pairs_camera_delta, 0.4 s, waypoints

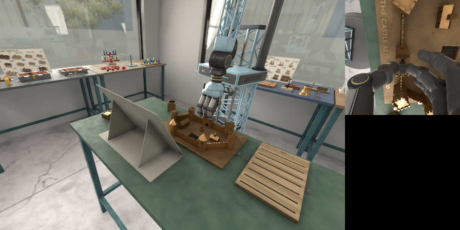R 207 -12 856, -7 90 43, -70 27 -67, 10, tips 0 -18 177, 30 37 178, 0 15 177, -30 37 178. Base. Camera 483, 3 -88 -47

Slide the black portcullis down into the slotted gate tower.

position x=+1 y=-39 z=-21 rotation rx=-0.1 ry=+0.0 rz=+0.0 grip=+15 thumb thumb_x=+0 thumb_y=-8 thumb_z=-1 index index_x=+0 index_y=+5 index_z=+0 middle middle_x=+0 middle_y=+10 middle_z=+0 ring ring_x=+0 ring_y=+5 ring_z=+0 | base forward=+0 left=+0 turn_left=+0.0
